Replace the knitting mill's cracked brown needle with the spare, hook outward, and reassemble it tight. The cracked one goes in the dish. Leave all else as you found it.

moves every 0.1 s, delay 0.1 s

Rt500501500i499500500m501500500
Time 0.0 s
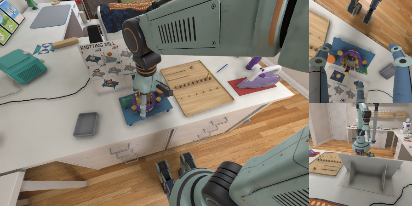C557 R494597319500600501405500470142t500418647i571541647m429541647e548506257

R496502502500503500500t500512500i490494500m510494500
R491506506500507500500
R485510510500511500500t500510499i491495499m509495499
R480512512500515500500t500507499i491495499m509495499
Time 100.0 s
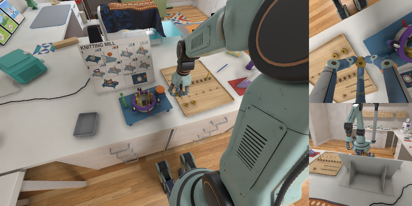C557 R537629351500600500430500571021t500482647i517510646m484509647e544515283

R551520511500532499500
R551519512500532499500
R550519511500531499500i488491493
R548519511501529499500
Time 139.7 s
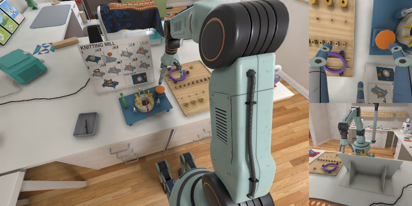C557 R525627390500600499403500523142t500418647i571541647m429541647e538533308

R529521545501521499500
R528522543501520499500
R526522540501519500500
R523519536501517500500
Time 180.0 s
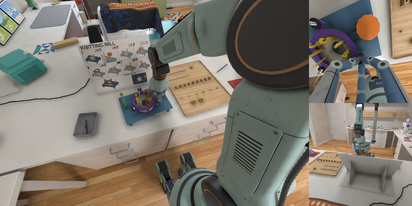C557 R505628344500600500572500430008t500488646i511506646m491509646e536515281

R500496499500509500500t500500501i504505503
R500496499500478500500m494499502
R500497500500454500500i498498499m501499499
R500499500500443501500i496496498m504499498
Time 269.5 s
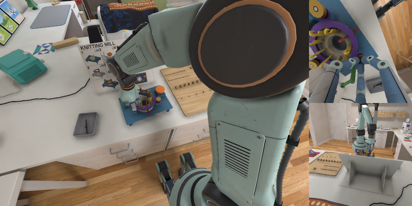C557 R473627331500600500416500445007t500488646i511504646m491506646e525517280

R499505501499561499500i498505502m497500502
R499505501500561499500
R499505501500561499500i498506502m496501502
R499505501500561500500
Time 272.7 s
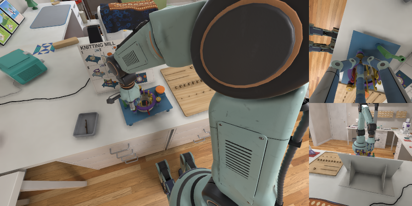C557 R473626331500600500461500592008t500488647i510506647m489506647e526517280

R500500500500440501500
R500500500500440500500
R500500500500441500500
R500501500500441500500
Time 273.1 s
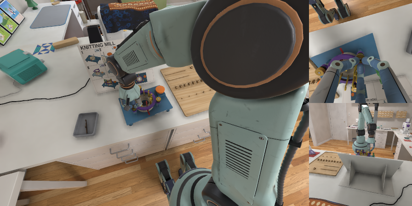C557 R473626331500600500401500516008t500488647i510506647m489506647e526517280

R500500500500441501500
R500500500500440501500
R500500500500441500500
R500500500500441500500
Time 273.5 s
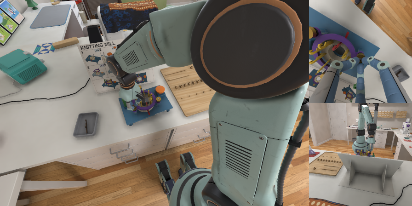C557 R473626331500600500419500441008t500488647i510506647m489506647e526517280

R500500500500441501500
R500500500500441501500
R500500500501440501500
R500500500501440500500
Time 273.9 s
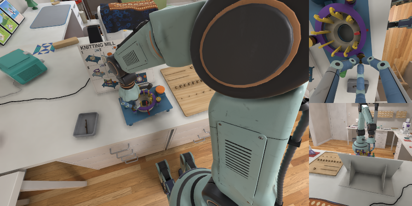C557 R473626331500600500495500400008t500488647i510506647m489506647e526517280

R500501500500445500500
R500505500500466500500
R500508500500487500500
R500506500
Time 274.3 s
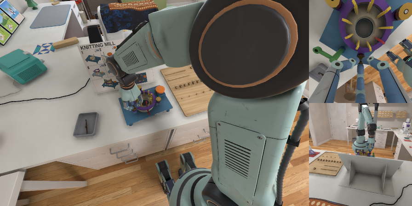C557 R473627331500600500557500418008t500488647i510506647m489506647e525517280

R500505500
Rm501500500
hold
R500505500500505500500
R500505500500526500500
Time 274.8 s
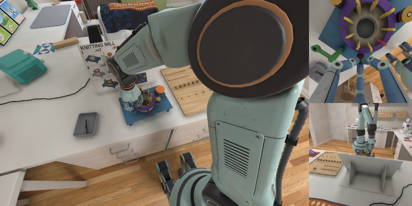C557 R473628331500600500550500414008t500488647i510506646m489506646e525517281

R500505500500548500500
R500505500500558500500
R499505500500560500500
R499505501499560499500i500501501
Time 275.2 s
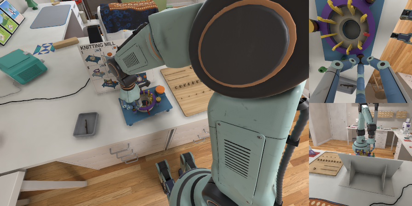C557 R473628331500600500480500402007t500488647i511505646m490506646e525517280

R499505501499561499500i500502501m500500501
R499505501500561499500
R499505500500561500500
R500505500500561500500i499503501
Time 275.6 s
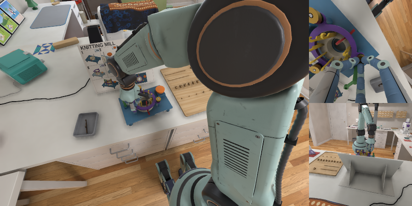C557 R473628331499600500406499465007t500487647i512504646m491506646e525517281

R500505501500561499500i498504501m498500501
R499505501500561499500
R499505501500561499500t500501499i498505501m497501501
R500505501500561499500
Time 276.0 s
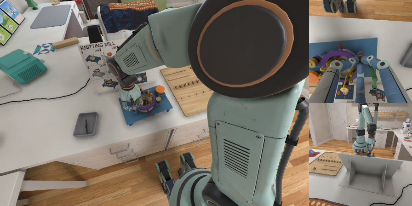C557 R473628331500600500409500541007t500487647i511504646m491505646e525517281

R500505501500561500500i498506502m497502502
R500505501500561500500t500502499
R499505501500560499500t500503499i500505502
R499505501499561499500m497503502
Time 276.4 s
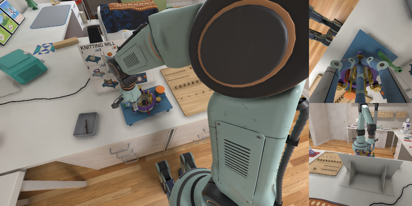C557 R473628331500600500475500597006t500486647i507506646m491504646e525517281

R500505501499561500500t500504498i503504502
R500505501500560499500m496503502
R500505501500561499500i504505502
R500505501500561500500t500504498i505505502
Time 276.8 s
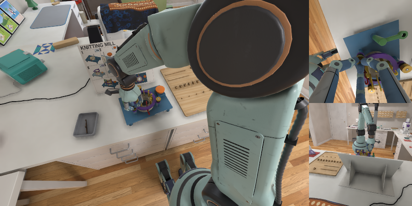C557 R473628331500600500560500580006t500487647i507506646m490506646e525517281

R500504501500561500500i506504503m496503503
R500504501500560499500i507504503
R500505501500561499500t500504498i507503503
R500505501500561500500t500504499i507502503
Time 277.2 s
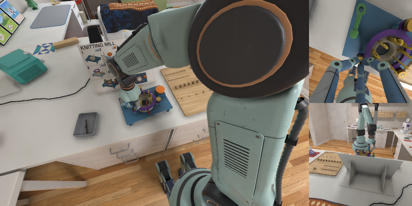C557 R473628331500600500600500503006t500490645i508508646m490507646e525517281

R500504500500557500500t500500501i507502503
R500500500500536500500t500498501i507501503m495501503
R500496501500509500500t500497501i507502503
R500496500500479500500m495499502
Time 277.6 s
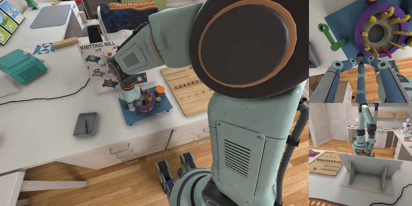C557 R473627331500600500588500453012t500489646i514508648m487508649e526517280

R500498500500456500500i499499499m500499499
R500500500500446500500i496498498m503498498
R500500500500443500500
R500500500500442501500i497498499
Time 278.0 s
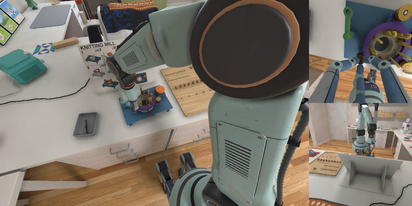C557 R473627331500600500597500525010t500488646i512507647m488506647e526517280

R500500500500442501500m502500499
R500500500500443500500
R500500500500443500500
R500500500500443501500
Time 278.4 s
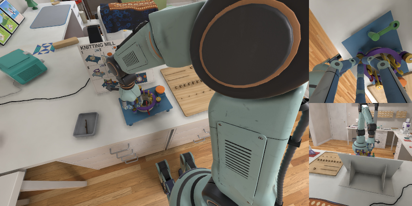C557 R473627331500600500543500590008t500488646i511506647m490506647e526517280

R500500500500443501500
R500500500500442500500
R500500500500443500500
R500500500500443500500
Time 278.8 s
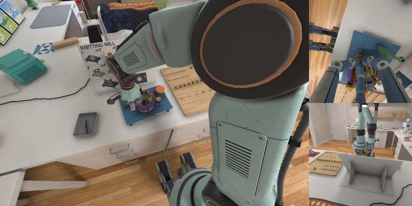C557 R473626331500600500450500587008t500488646i511506647m490506647e526517280

R500500500500443500500
R500500500500443501500
R500500500500443501500
R500500500500443500500
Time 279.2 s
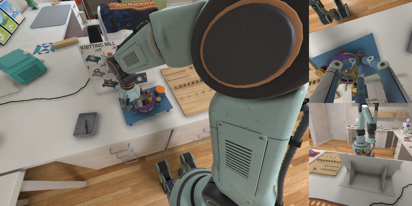C557 R473626331500600500402500518008t500488646i511506647m490506647e526517280

R500500500500443500500
R500500500500442500500
R500500500500443500500
R500500500500443500500
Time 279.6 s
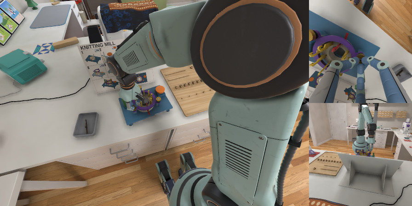C557 R473626331500600500416500445008t500488646i511506647m490506647e526517280

R500501500500447501500
R500505500500467501500
R500508500500488500500
R500507500
